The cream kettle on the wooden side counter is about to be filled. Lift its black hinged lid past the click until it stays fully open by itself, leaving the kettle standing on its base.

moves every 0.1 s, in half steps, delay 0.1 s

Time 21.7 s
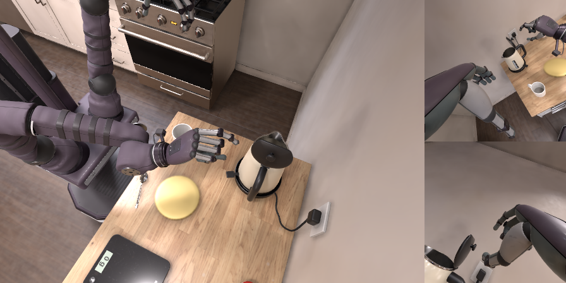C559 R514631321595530496530405506038t515505639i515580641m506535580r491532570l478531563e366619336 L470601411500600500409500542114t515524637i521391641m504391640r487390636l472389618e401616461

R497498502
hold
hold
R498498501
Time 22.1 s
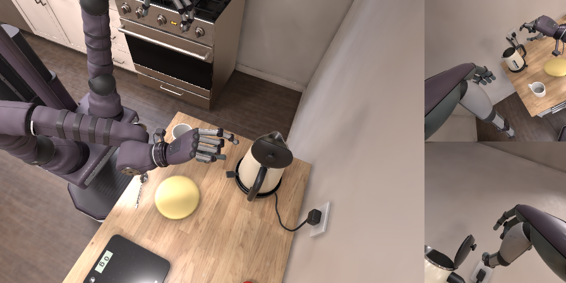C559 R514631322595530496530405506038t515505639i515580641m506535580r491532570l478531563e366619336 L470601411500600500409500542114t515524637i521391641m504391640r487390636l472389618e401616461

hold
hold
hold
hold
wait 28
done
